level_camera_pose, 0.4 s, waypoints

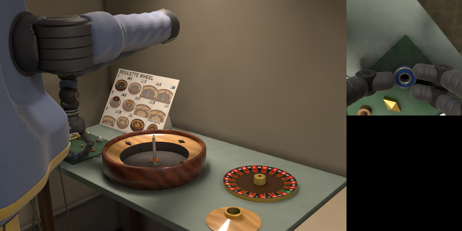R -422 708 1658, 0 100 0, -100 0 0, 20, tips 0 -23 158, 15 20 160, -15 20 160. Base. Camera 716, -1 31 95, 100 3 0
R395677665500600500400500500020t500500500i500500500m500500500 B500500500

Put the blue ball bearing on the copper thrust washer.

R404662662500600500400500500005t500504498i500496499m500496498
